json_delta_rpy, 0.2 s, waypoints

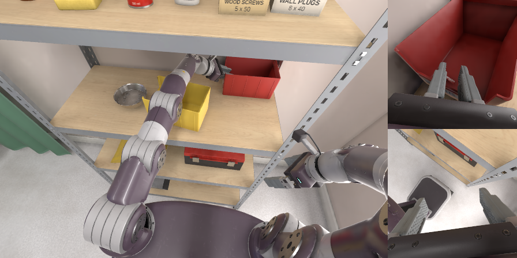R 266 -224 89, 27 29 -92, 73 -69 0, 94. L 747 -61 77, 45 -75 -48, -89 -38 -25, 24. Camera 15 9 610, 58 8 -81, 13 -99 0

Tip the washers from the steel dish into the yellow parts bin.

{"right": {"position": {"x": 0.1, "y": 0.3, "z": 0.0}, "rotation": {"roll": 0.0, "pitch": -0.1, "yaw": 0.0}}, "left": {"position": {"x": 0.5, "y": 15.4, "z": 10.8}}}
